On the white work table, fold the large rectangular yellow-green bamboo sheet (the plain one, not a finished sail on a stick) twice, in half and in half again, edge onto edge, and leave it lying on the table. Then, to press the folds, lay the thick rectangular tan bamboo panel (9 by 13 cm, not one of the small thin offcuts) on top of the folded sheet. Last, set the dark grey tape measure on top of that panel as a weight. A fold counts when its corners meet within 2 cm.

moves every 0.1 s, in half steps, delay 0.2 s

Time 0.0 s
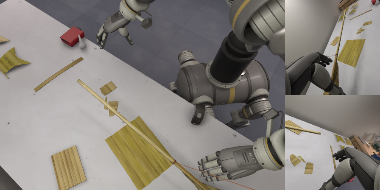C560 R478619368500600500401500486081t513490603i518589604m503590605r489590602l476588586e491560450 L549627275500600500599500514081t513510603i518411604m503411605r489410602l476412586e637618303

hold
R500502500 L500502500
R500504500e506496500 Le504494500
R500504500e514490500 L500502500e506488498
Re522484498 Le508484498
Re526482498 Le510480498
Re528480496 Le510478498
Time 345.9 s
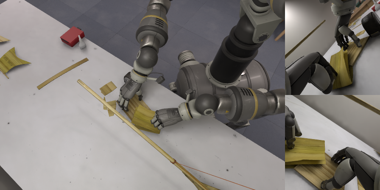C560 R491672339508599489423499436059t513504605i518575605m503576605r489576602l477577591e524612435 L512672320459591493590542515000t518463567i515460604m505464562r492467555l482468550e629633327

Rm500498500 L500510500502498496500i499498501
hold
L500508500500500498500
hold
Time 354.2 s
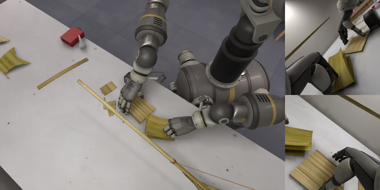C560 R493671339504600493430498429081t512487602i518589604m503591604r489592601l477588585e523611434 L523672312460591493590541515000t518464568i516466602m505464562r492467555l482468550e638625321

Rt499492496i500509494r500508495 Li499501500
Rt500495497i500507495 Li500502500
R498502500i500506496l499505496
R498506500t499500499i500504496l499503497 Li500502499
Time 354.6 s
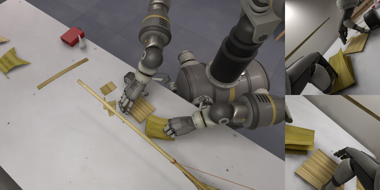C560 R494671339502600495429498430081t512477597i517598600m503602598r489602595l477595580e523611434 L523672312460591493590541515000t518463567i516466602m505464562r492467555l482468550e638626321

R500512500t500500499i500503497l499503497 Li499500499
R500518498i500503497
R500520498t501500500i501503497 Li499500500
R500518498i501503497
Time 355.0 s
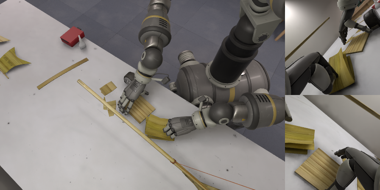C560 R494673339503600495429498430081t512477596i517599600m503602598r489603595l476597579e524612434 L523672312460591493590541515000t518463567i516466602m505464562r492467555l482468550e638626321

R500516498i501503497
Ri500503497
Ri500503497
Rt500502501i500497501m500498501r500497502l500498502
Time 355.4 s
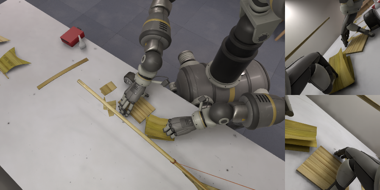C560 R495676339503600495429498430081t513477596i518599600m503602598r489603595l476597579e525613433 L523672312460591493590541515000t518463567i516466602m505464562r492467555l482468550e638625321

Rt500505503i500489505m500494504r500493504l500495504 Li499500500
Rt500509505m500491506r500490506l500492506 Li499499500
Rt500511506m500489506r500489506
Rt500510505m500493503r500495503l500496503 Li498498500
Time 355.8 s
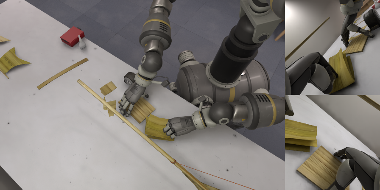C560 R494676339502600494429498430081t512481598i517592603m503599601r489597598l476592582e525613433 L523672312460591493590541515000t518463567i516466602m505464562r492467555l482468550e638625321

Rm500491504r500496502l500497502 Li498498501
Rm500492503
Li499499500
Rt500508502i500497501m500495500r500495500l500497502 Li498499500
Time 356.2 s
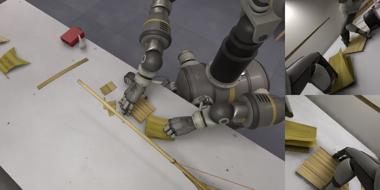C560 R494675339502600494429497430081t512486602i517588605m503597603r489590602l477588586e525613433 L523672312460591493590541515000t518463567i515465602m505464562r492467555l482468550e638625321

Rt500514504i500494502m500493501
Rt500518504i500492502m500492501
Rt501518504 Li499500500
Rr500498501
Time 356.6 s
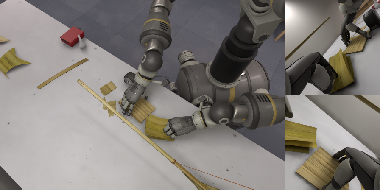C560 R495675339502600494429498430081t512488602i517587605m503594603r489587602l477585588e525613433 L523672312460591493590541515000t518463567i515465602m505464562r492467555l482468550e638625321

Ri500492502r500497501
Rt500518504i500490502m500491503l500498501 Li499501500
Rt500514504i500492502m500492503r500499500l500497502
Rt500511503i500493501m500493502
Rt500509503i500495501m500495502
Rt500513504i500493502m500494502r500498501
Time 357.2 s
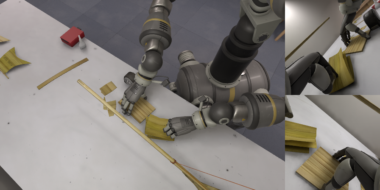C560 R494675338502600494429497430081t512487603i518586605m503593604r489587602l477581589e525612433 L523672312460591493590541515000t518463567i515466602m505464562r492467555l482468550e638625321

Rt500512504 Li499500500
Li499499500
Rt500509503i500494501m500495501r500499500
Rt501511503 Li498498500
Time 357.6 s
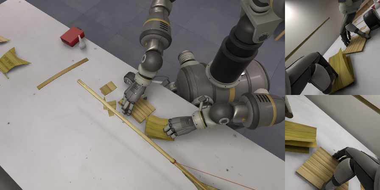C560 R494675338502600494429497430081t512488603i518587605m503593604r489587603l477580590e525613433 L523672312460591493590541515000t518463567i515466602m505464562r492467555l482468550e638625321

Rt501514504i499492502m500494502 Li497496501
Rt501513504i499493502
R500510504t500512504r500498500
R500506502t500511503i500493501m500495501 Li498497501
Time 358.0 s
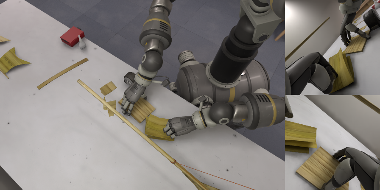C560 R494675339502600494429497430081t512488603i517587605m503593604r489587602l477580590e525613433 L524672312460591493590541515000t518463567i515464602m505464562r492467555l482468550e638625321

R500502502t500509502i500494501 Li498498501
R500498502t500507502i500495501m500496501e496492502 Li498499501
R498496502t500506502m500499500e494490502 Li499499500
R498494500t500505502i500496501m500498500 Li499499500
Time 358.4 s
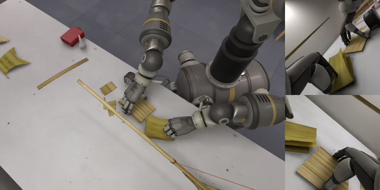C560 R495674339502600495429498430081t512488602i517587604m503590605r489587602l477580590e524612433 L523672312460591493590541515000t518463567i515465602m505464562r492467555l482468550e638625321

R500494500
R500494500m500499501
Rt500502501 Li499499500
Rt500498500i500504499r500504500l500506497 Li499500500
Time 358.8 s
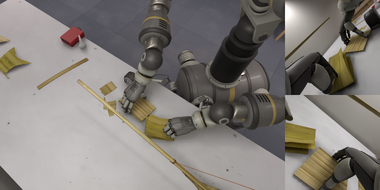C560 R495673339503600495429498430081t512493604i517584605m503588605r489585602l477580590e524611434 L523672312460591493590541515000t518463567i515465602m505464562r492467555l482468550e638625321

hold
Rr500503500l500506497 Li499501500
Ri500502500 Li500501500
L500500500500500500500i500502499
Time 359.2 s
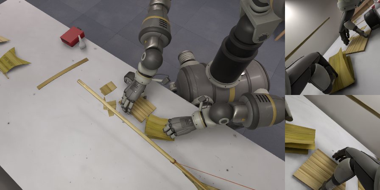C560 R494673339503600495429498430081t513491604i518587604m503589606r489589602l477586587e523611434 L523672312460591493590541515000t518463567i516465602m505464562r492467555l482468550e638625321

hold
hold
hold
hold
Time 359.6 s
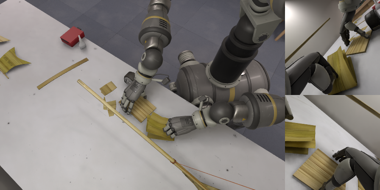C560 R494673339503600495429498430081t512491604i518588605m503589606r489589602l477587586e523611434 L523671312460591493590541515000t518463567i516468601m505464562r492467555l482468550e638625321

R498500498 L502516498
L504522498
hold
L504514500i500502499
hold
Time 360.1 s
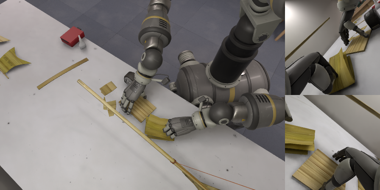C560 R494672339503600495429498430081t512491604i518588605m503589606r489589602l477587586e523611433 L523672312459591493590541515000t518463567i516466602m505464562r492467555l482468550e638626321

hold
R500500500500500502500i500498500r500498500l500499501 L502514498i501503499
R502498502502498502500t500503501i500495501m500496500r500495500l500496502 Li501504498
R502498504502498502500t500507501i500492501m500492500r500492500l500494503 L504514498
R502498502502498502500t500510501m500490500r500490500l500494503 L504516500i500504498
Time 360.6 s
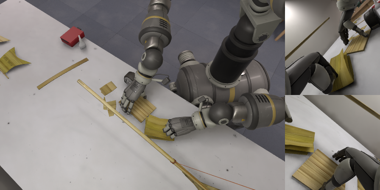C560 R495672339502600495429498429081t513491604i517586605m503588606r489587602l477586587e523611434 L523673312459591493590541515000t518463567i517466602m505464562r492467555l482468550e638626322

Rt500510500i500495500m500490500r500495500 Li500506497
Rt500503500i500496500m500496500r500495500l500499501
Rt500503500i500497500m500496500r500496500l500497501 Li500504498
Rt500501500i500501500m500500499r500497500l500497501
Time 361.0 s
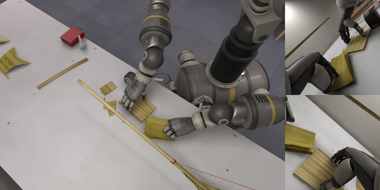C560 R495672339501600496430498429063t513502605i517578606m503577606r489579602l477580590e523611434 L523673312459591493590542515000t518463567i516466602m505464562r492467555l482468550e638626322

R500502498t500506500i500499500m500499499
R500506500t500499500i500500499m500499500
R500510500t500499500i500501500m500499500 Li501503498
R500510500t500506500i500497500m500497500 L504514498
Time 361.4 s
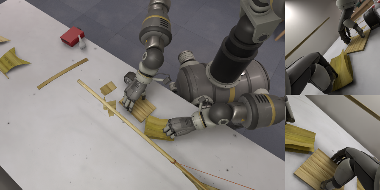C560 R495672339501600496430498429059t513505605i517577605m503576605r489576602l478575592e523611434 L523673312459591493590542515000t518463567i516466602m505464562r492467555l482468550e638626322

Rt501513500i500494501m500496500 L508514496i500503498
R500508500t501516499i500492500m500496500 L512512496i499504498
R506508494t501499500i500500499m500502500 L514514494i500505498
R514508488i500503499 L516514490i502506497
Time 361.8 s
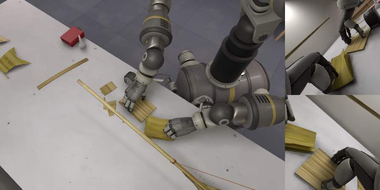C560 R495673339501600496430498429049t512510605i517571606m503571605r489576602l478575592e524611434 L524673311459591493590542515000t518463567i515464602m505464562r492467555l482468550e639625322

R520508484t501492500i500504500 L516514490
R526508486t503493499 L514512492
R532508500500496500500t503494499 L510514496502500496500
R534508518500494500500t504496500 L508514498
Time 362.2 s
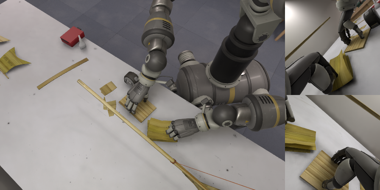C560 R500673336501600496430498428059t511504604i517575605m503575605r489576602l478575592e525612432 L526673310459591493590542515000t518463567i516466602m505464562r492467555l482468550e641624321

R532506528500494500500 Li502506497
R532506532500496500500t500502501
R532506534500496500500m500497501e494506540
R532506536500494500500t499503500e494504540
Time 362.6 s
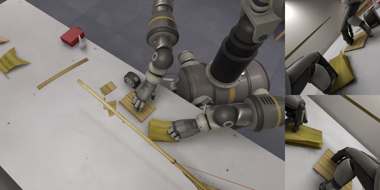C560 R506673341501600496433497426063t514500604i517575605m503577605r489576602l477575592e525615438 L527673310459591494590541515000t518463567i516466602m505464562r492467555l482468550e641623320

R530506536502494498500m500496501 Li502506497
R530506536502494498500
R528506536502494498500m500495500
R528506536502496498500
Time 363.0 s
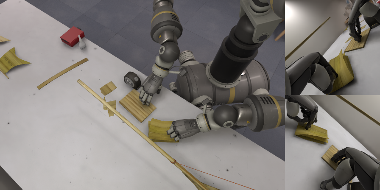C560 R513673349500600495437497422060t513503604i517575605m503577605r489576602l477576591e524616447 L527673310459591494590541515000t518463567i516466602m505464562r492467555l482468550e641623320

R524506532502496498500m500495500
R518502524m501500500
R510502512502498500500m500502500
hold
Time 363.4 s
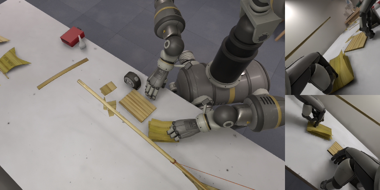C560 R518674355501600496439498421058t513503604i517575605m503572605r489576602l477576591e525617454 L527673310459591494590541515000t518463567i516466602m505464562r492467555l482468550e641623320

R500500498
hold
Rt500499500i500501500m500502500r500501500l499502499
R494494494t500495500i500505500m500506500r500505500l499505498
R484486488500502500500t500492500i500508500m500509500r500508500l500507497
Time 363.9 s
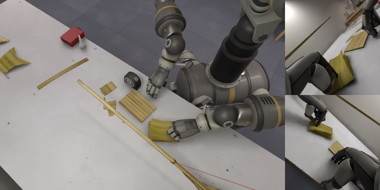C560 R518674356501600497439498421059t513503604i517575605m503575605r489576602l477576591e525617454 L527673310459591494590541515000t518463567i516466602m505464562r492467555l482468550e641623320

R472486480500504500500t500489500i500509500m500511500r500511500l499510495
R462490472500506500500t500489498i500510498m500511499r500509499l499511495 Li501505497
R456494468500508500500t500489496i500510496m500511497r500511497l499511493e490484466
R452498466500508500500t500490495i500511494m500511495r500511495l499513492
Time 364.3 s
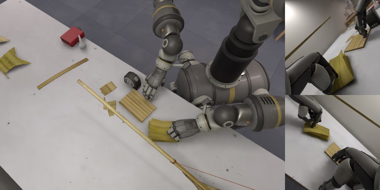C560 R513671352501600497437498422081t513492604i518587605m503587605r489587602l477583588e523615450 L527673310459591494590541515000t518463567i516466602m505464562r492467555l482468550e641623320

R452502466500506500500t500489494i500510494m500511494r500511495l500509493
R452500466500506500500t500492495i500510494m500508495r500509495
R454500466500508500500i500507495 Li501505497
R458502468498508500500l500503497
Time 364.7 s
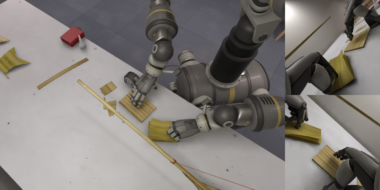C560 R501671344501600497432498426081t513479597i517598599m503600599r489601596l477593582e522612441 L527673310459591494590541515000t518463567i516466602m505464562r492467555l482468550e641623320

R470510478 Li502506497
R484518488
R494522496
R500520498
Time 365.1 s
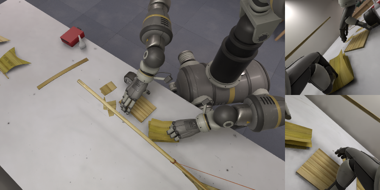C560 R495673339501600496430498428081t513478596i517601597m503601598r489602595l478594582e524611435 L527673310459591494590541515000t518463567i516466602m505464562r492467555l482468550e641623320

R500512498
hold
R500502500l499503498
Rt500501501i500497502m500499501r500498501l499496503
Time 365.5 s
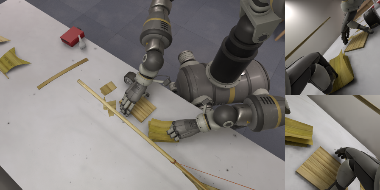C560 R495675339501600496430498428081t513478596i517601597m503601598r489602595l478594581e525612434 L527673310459591494590541515000t518463567i516466602m505464562r492467555l482468550e641623320

Rt500505503i500493504m500495503r500494504l499491506
Rt500508505i500490506m500492505r500491506
Rt500510506i500489506m500490506r500489506l500495503
Rt500509504i500494503m500489504r500489504
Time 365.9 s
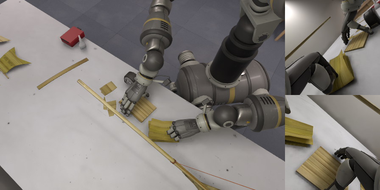C560 R495675339501600496430497428081t513483600i517594602m503596602r489596599l477586587e525612434 L527673310459591494590541515000t518463567i516466602m505464562r492467555l482468550e641623320

Rt500506503i500494503m500495503r500494502
R500502500500502500500t500506502m500495501r500496501l500504498
Rt499500500i500501500r500498500
Rt500503501i500499500m500499500r500497500
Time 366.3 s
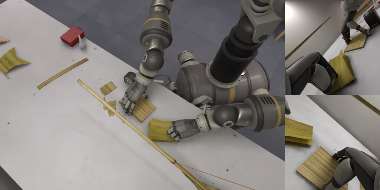C560 R495675339500600495430497428081t513488603i517588605m503590605r489588602l477587586e525612434 L527673310459591494590541515000t518463567i516466602m505464562r492467555l482468550e641623320

Rt500509503i500495502r500499500l500499500
Rt500516504i500492502m500497501r500497501l500498501
Rt500517504m500496501l500499500
Rt500517504i500491502m500495501l500502499
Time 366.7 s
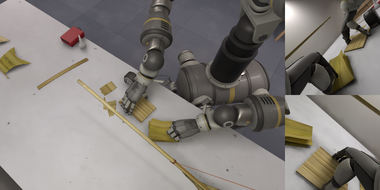C560 R495675339500600495430497429081t513489603i517587605m503589605r489587602l477588585e525612434 L527673310459591494590541515000t518463567i516466602m505464562r492467555l482468550e641623320

Rm500495501
hold
Rl500499500
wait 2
R500506498
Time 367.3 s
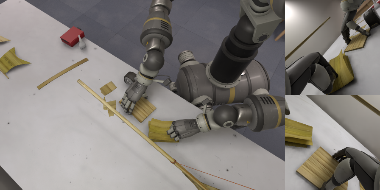C560 R495675339500600496430497429081t513489603i518587605m503588605r489587602l477589585e525612434 L527673310459591494590541515000t518463567i516466602m505464562r492467555l482468550e641623320

R506506494
R512504490500498500500
R518504486
R520504484500498500500e504498486
R522504484
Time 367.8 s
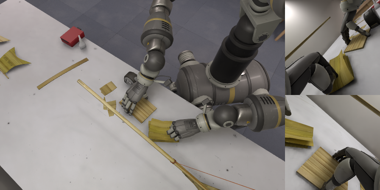C560 R497675338500600496430497428081t512489603i517587605m503588605r489587602l477589584e525613433 L527673310459591494590541515000t518463567i516466602m505464562r492467555l482468550e641623320

R518504486
hold
R504504496t503516504l500501500
hold
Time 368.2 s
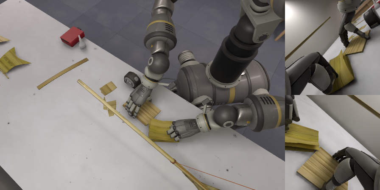C560 R500675335500600496431497428081t511490603i517587605m503588605r489587602l477589584e526612431 L527673310459591494590541515000t518463567i516467601m505464562r492467555l482468550e641623320

hold
R510504506500498498500
R520504516500496498500
R528506526500496500500t501511502i500492502
R532510532502496500500t499505501i500495501m500495500r501500500 Li501504498
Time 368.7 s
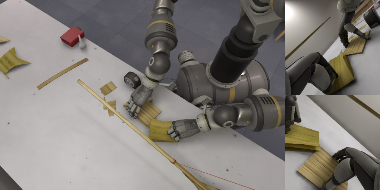C560 R502674337500600495432497427080t514495605i517586605m503590605r489586603l477590584e526613433 L527673310459591494590541515000t518463567i516468601m505464562r492467555l482468550e641623320

R534510536502496498500t499503501i500496501m501493501r500501500
R534510538502496498500t499504501i500495501
R534510540504494498500t499504501 Li501503498
R534510540504494498500t499505501e494504538
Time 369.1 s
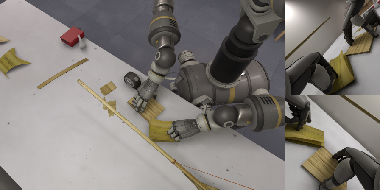C560 R509674344499600494434495425076t514498606i517584606m503591605r489586603l477590584e525616442 L527673310460591494590541515000t518463567i516468601m505464562r492467555l482468550e641623320

R532510540504494498500 Li501503499
R530510538502494498500 Li501503499
R528510534502494496500
R522510526t500504501 Li501504498
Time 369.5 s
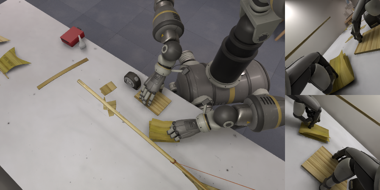C560 R516674351499600494438495422076t513499606i518584606m503591605r489586603l477590584e525617450 L527673310460591494590541515000t518463567i516467601m505464562r492467555l482468550e641623320

R512510516504498498500t500498500i500499500m501496500r500503499l500501499 Li501503498
Rt500489496i500508497m500502498r500509497l500504497
Rt499483493i500512494m500505496r500511495l500505496 Li500502499
Rt500484493i500512494m500505496r500509496 Li500501500
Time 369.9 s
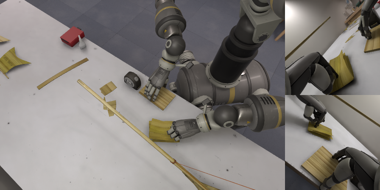C560 R518674355500600495439496421077t513498606i518585605m503592604r489587602l477590584e525617454 L527673310460591494590541515000t518463567i516468601m505464562r492467555l482468550e641623320

Ri500509495m501505498
Rt500496498 Li500501499
Ri500501500 Li499500499
Ri500499501 Li499499500
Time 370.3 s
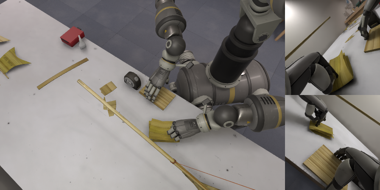C560 R519675355501600496439497421081t513482599i518598599m503598600r489597598l477595580e525618454 L527673310460591494590541515000t518463568i516467602m505464562r492467555l482468550e641623320

Ri500498501 Li499498500
hold
Rm500499500
Li499500500
Rm499498500 Li499501500
